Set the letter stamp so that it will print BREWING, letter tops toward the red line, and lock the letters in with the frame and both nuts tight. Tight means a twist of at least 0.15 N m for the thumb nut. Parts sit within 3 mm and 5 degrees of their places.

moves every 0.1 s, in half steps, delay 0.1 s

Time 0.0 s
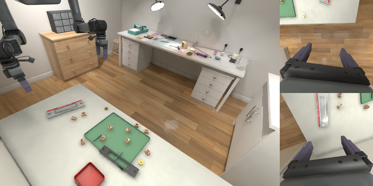C539 R352632405514599500570490429094e302591483 L437620500499599486434510574094e377588571

hold
B501499501
B505498502
B511495504
B517492507
B521490510
B526488512
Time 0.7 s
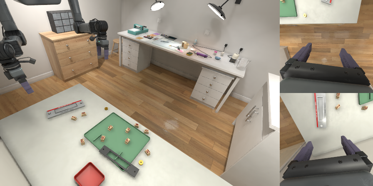C539 R357632402514599500571490430094e305591479 L440620498499599486433510573094e379588567

B531486514
B536484516
B540482518
B544480519
B548478521
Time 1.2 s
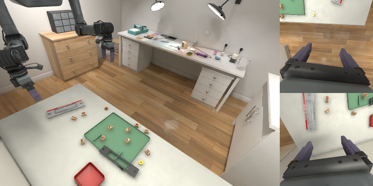C539 R375632387514599501575490434094e319591461 L453620488500599486429510569094e388588554

B552477523
B555476524
B558475525
B560473527
B562472528
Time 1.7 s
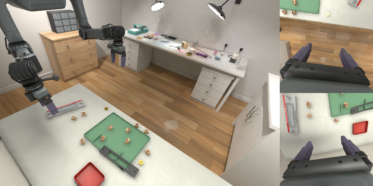C539 R406632365514599502580490441094e344591434 L475620473501599486423510563094e404588533

B564472528
B565472528
B566471529
B566471529
B566471529
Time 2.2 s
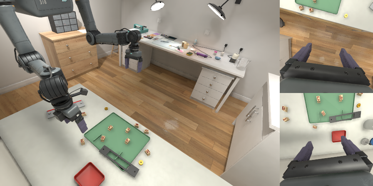C539 R446632343514599504586490450094e377591404 L503620457503599486416510554094e426588509

B565472529
B564472529
B563472528
B562473527
B559474526
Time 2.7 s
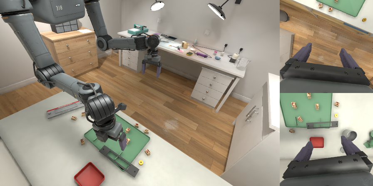C539 R489632325513599505591490460094e414591378 L533620445504599487411510544094e450588488

B556475525
B553476524
B550478522
B546479520
B542481519
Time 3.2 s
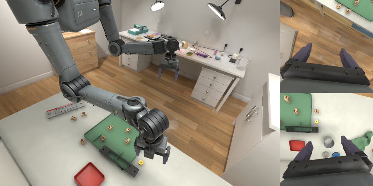C539 R527632313512599507595490469094e447591360 L559620437506599487407510536094e473588472

B538483517
B534485515
B529487513
B524489511
B519491508
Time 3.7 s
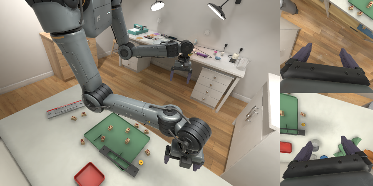C539 R553632308512599507596490475094e470591349 L577620433506599487405510530094e489588463

B513493506
B508496504
hold
hold
hold
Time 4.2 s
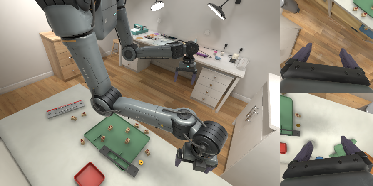C539 R562632307512599508597490477094e478591346 L583620432507599488404510528094e494588460

hold
hold
hold
R504498498497496500500
R511494497493488499500
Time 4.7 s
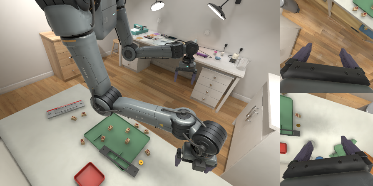C539 R561632307512599508597490477094e477591346 L583620432507599488404510528094e494588460

R518488495490480496500
R522484493486472495500
R528480493478462494500
R534478496474454496500
R540476498471448496500
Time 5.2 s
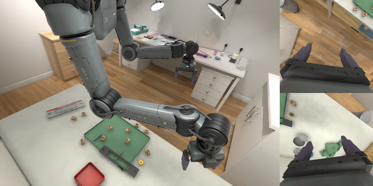C539 R568628305515599496599485506094e478591342 L583620432507599488404510528094e494588460

R545472501467440497500
R544474505463432499500
R544476511459424501500
R543480518456418504500
R541486526455414508500
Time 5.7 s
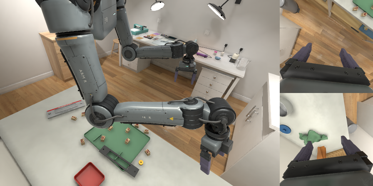C539 R580621307525593475573498568094e478589331 L583620432507599488404510528094e494588460

R536494532451408512500e500482449
R529504540447404517500e498480449
R521514549444400520500
R518516557444394520500
R522516571444388520500e503474452
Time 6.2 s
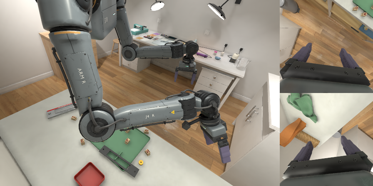C539 R588622318543582461490547588094e478583315 L583620432507599488404510528094e494588460

R524512589443384516500e509472460
R525504604445384510500e516468461
R522496612448384504500e522466464
R517490624449384497500e525468469
R505488629450388493500e530466473
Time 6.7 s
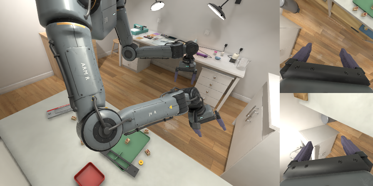C539 R594623345569570484429570499094e482574303 L583620432507599488404510528094e494588460

R491488626451390488500e530464473
R473492619454392485500e528462475
R457500610455394484500e526460475
R442506596458400481500e524460476
R429512581462404479500e520460478
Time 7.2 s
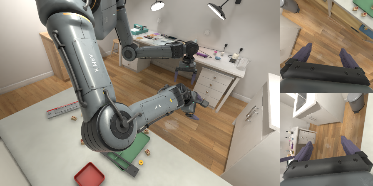C539 R587622377572563529486554417094e490564296 L583620432507599488404510528094e494588460

R418516566466408480500e517462478
R415518549472414480500e515462478
R413518537478420480500e513464480
R412516526481426480500e510464482
R411516514485432481500e508468483
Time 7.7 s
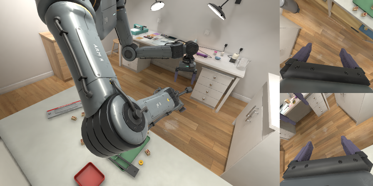C539 R561628391544565562568521430094e495552289 L583620432507599488404510528094e494588460

R414514508488438484500e506470484
R421512501491444486500e505472486
R429508498495450487500e505474488
R436508493498458490500e502478489
R444506490500466492500e501482490
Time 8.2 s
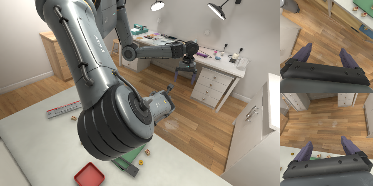C539 R541631392520566573595506469094e496546285 L583620432507599488404510528094e494588460

R454502491501472493500e500484492
R463502493501476493500e500488494
R473502494501482496500e501490496
R481500497501490499500
R491498498500496500500
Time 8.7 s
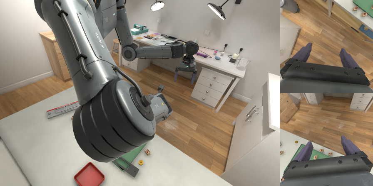C539 R530632389507564576600500491094e496542283 L583620432507599488404510528094e494588460

R496500499500498500500
hold
hold
hold
R501502501 L500502500
R501512501e501512501 L500512500e500510500
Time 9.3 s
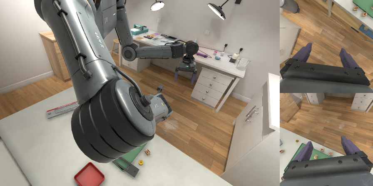C539 R530632389506564576600500492094e495541283 L583620432507599488404510528094e494588460

R500524500e500524500 L500526500e500526500
R497536500e500536500 L499538501e500538500
R500546500e501544501 L500546500e499542499
R501552501e502548504 L500552500e497542500
R500546500e500544503 L499546499e497540500
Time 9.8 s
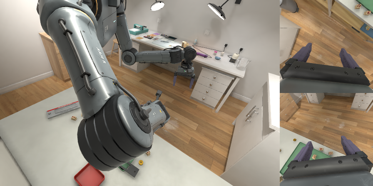C539 R530642389506564576600500492094e496549283 L583630432507599488404510528094e494596460

R501540499e500540500 L500540500e500538500
R501540499e500538500 L500538500e500540500
R500540500e500540500 L500538500e500540500
R500538500e500540500 L500538500e500540500
R500538500e499538499 L500538500e500540500
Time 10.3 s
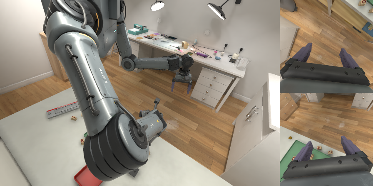C539 R530653389506564576600500492094e496561284 L583641432507599488404510528094e494607460

R500538500e500540500 L500540500e500540500
R500538500e500538500 L500538500e500540500
R500538500e500538500 L500538500e500540500
R500536500e499538499 L500536500e501540501
R500530500e498534496 L500530500e503540500
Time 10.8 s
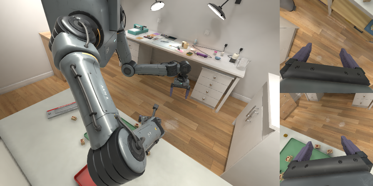C539 R530664389506564576600500492094e496572284 L583652432507599488404510528094e494618460

R501516499e498522496 L500516500e503526500
hold
R500500500
hold
hold
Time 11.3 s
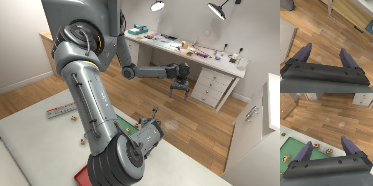C539 R530667389506564576600500492094e495576283 L583655432507599488404510528094e494623460

hold
R500520500500500500460
R499542501500500500460
R500558503500500500460
R500564500500500500460
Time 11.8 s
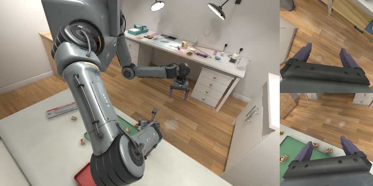C539 R530673389506564576600500492084e496579285 L583655432507599488404510528094e494623460

R500554500500500500460
R500538500500500500473
R501518499
hold
hold
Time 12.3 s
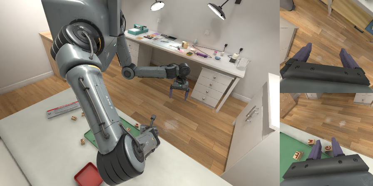C539 R530684389506564577600500492036e497586289 L583655432507599488404510528094e494623460

R500500500
hold
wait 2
R501514499
R500528497
R499532499500502500500
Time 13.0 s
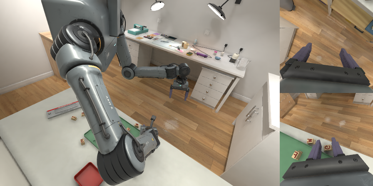C539 R530686389506564577600500492036e497586290 L583655432507599488404510528094e494623460

R499528501
R500520500
R500514500
hold
hold
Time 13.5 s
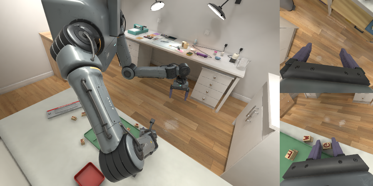C539 R530692389507564577600500491036e497590293 L583655432507599488404510528094e494623460

R500500500499500499486
hold
hold
hold
hold
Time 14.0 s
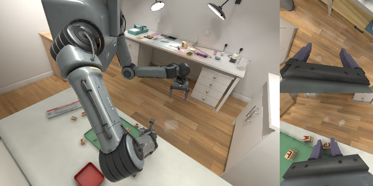C539 R530692389507564576600499491026e497590293 L583655432507599488404510528094e494623460

hold
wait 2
R500474500
R500448500
R501446499
R501456499
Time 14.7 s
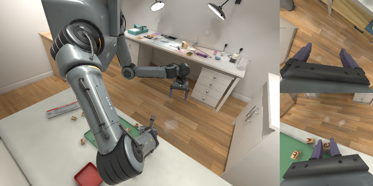C539 R530684389507565576600499491025e497587290 L583655432507599488404510528094e494623460

R500474500
hold
hold
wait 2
B500501497
B501505488
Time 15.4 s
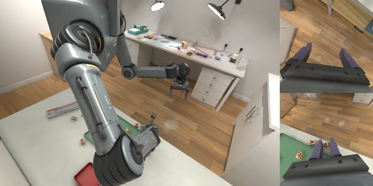C539 R530680389507564576600499491025e496584287 L583655432507599488404510528094e494623460

B503511475
B504517462
B506522450
B507525441
B508528434
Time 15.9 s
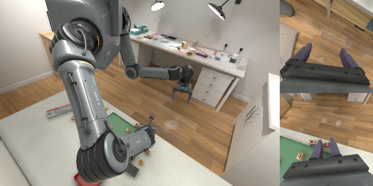C539 R529680387516565575598500480025e484584290 L586655424505599487408510538094e502623462

B509530429
B510531427
B510531427
B509530430
B508527435
